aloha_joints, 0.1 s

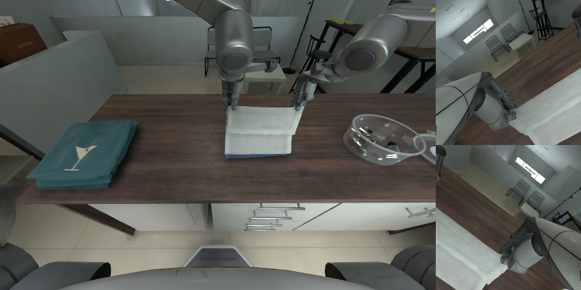R joints 106 86 -98 111 -95 55 -131, 587 -284 1081, 0 3 -100, 100 6 0, 0, tips 16 36 134, 25 51 135, 5 51 135, -11 51 131. L joints 131 35 -112 97 -87 54 -91, 582 -56 1088, 0 -3 -100, -100 1 0, 0, tips 16 -35 133, 24 -50 134, 5 -51 135, -11 -51 131. Torso joints 683. Base. Head 0 49. Camera 134 -2 1379, 66 0 -75, 0 -100 0
[2.286, 0.604, -1.953, 1.692, -1.517, 0.940, -1.591, 0.00, 0.016, -0.035, 0.133, 0.024, -0.050, 0.134, 0.005, -0.051, 0.135, -0.011, -0.051, 0.131, 1.856, 1.507, -1.703, 1.938, -1.657, 0.959, -2.292, 0.00, 0.016, 0.036, 0.134, 0.025, 0.051, 0.135, 0.005, 0.051, 0.135, -0.011, 0.051, 0.131, 0.683, 0.000, 0.000, 0.000, 0.001, 0.849]

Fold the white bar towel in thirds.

[2.253, 0.586, -1.964, 1.654, -1.536, 0.923, -1.602, 0.00, 0.021, -0.074, 0.114, 0.018, -0.029, 0.122, 0.005, -0.039, 0.128, -0.011, -0.051, 0.132, 1.828, 1.473, -1.712, 1.898, -1.675, 0.926, -2.292, 0.00, 0.021, 0.076, 0.114, 0.018, 0.029, 0.123, 0.005, 0.038, 0.128, -0.011, 0.052, 0.131, 0.683, 0.000, 0.000, 0.000, 0.002, 0.849]
